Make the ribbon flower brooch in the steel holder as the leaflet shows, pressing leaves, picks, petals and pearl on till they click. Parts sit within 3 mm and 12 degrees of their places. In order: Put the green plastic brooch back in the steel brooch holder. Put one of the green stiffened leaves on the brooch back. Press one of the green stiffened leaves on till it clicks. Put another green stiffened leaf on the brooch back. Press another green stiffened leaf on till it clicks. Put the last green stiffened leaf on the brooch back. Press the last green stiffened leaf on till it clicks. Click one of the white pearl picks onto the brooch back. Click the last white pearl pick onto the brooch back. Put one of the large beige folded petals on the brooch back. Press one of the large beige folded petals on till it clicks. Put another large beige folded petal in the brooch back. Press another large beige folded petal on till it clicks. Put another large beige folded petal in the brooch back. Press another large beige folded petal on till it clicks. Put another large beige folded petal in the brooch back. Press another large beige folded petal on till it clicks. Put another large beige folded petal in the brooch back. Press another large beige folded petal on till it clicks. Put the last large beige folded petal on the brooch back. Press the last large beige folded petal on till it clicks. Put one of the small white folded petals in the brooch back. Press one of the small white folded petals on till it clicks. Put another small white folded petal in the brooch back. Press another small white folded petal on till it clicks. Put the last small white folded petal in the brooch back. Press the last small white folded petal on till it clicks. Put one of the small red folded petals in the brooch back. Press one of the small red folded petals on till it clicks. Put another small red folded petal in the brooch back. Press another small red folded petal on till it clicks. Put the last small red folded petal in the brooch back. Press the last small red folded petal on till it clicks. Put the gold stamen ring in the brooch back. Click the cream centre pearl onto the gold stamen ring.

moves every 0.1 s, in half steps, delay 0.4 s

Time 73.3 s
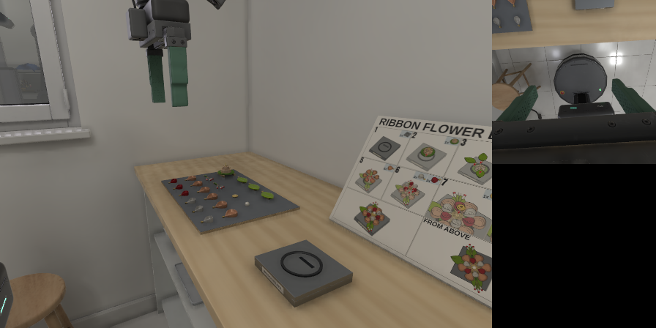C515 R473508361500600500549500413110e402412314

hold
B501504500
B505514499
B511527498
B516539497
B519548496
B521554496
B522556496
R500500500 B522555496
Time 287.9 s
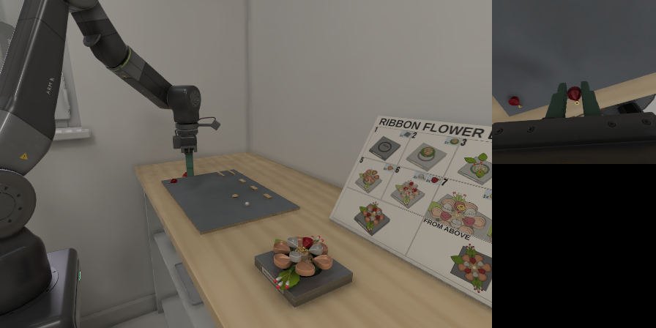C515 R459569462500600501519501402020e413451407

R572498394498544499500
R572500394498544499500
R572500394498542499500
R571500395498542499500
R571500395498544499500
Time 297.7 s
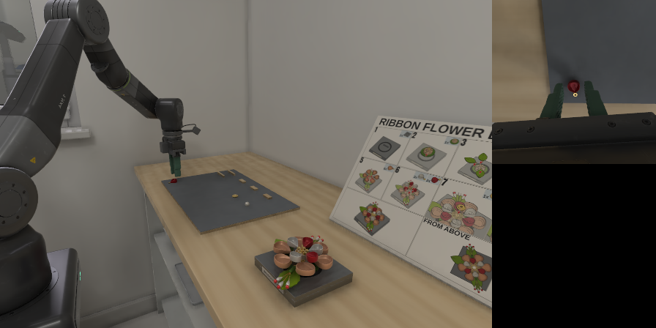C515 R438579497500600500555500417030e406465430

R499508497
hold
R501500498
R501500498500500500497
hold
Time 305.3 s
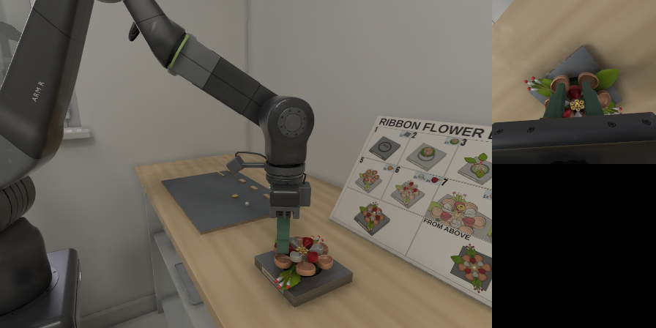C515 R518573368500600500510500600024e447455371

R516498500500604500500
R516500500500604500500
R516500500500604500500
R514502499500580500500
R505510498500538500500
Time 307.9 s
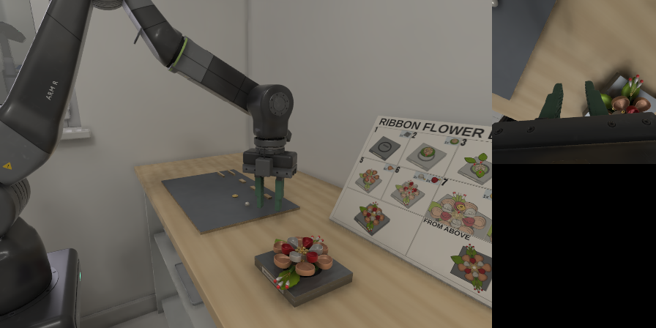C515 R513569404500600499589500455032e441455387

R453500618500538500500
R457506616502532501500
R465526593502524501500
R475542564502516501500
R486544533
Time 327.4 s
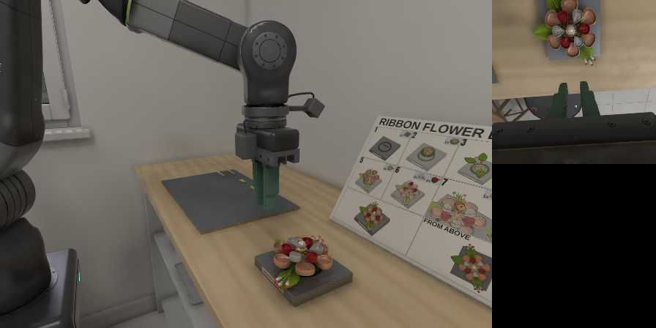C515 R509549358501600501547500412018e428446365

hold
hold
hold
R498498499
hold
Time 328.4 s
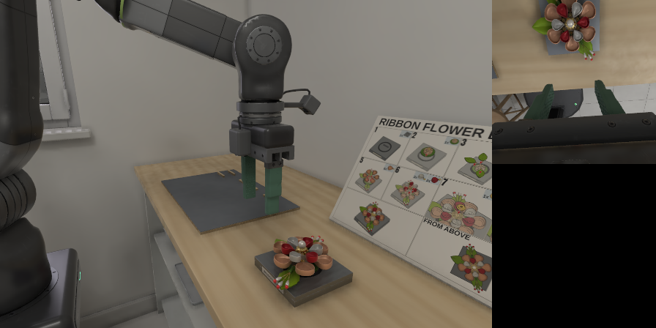C515 R507548357500600500547500412060e426445365

hold
hold
hold
hold
hold
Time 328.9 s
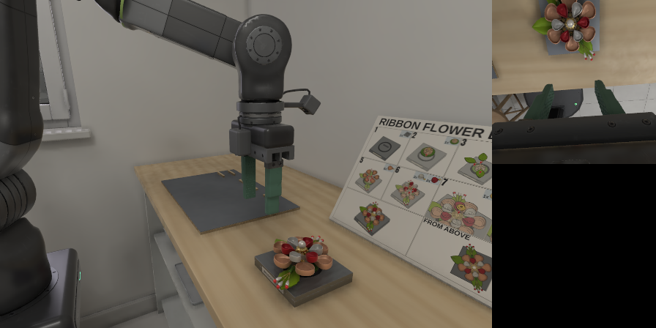C515 R507548357500600500547500412060e426445365

done
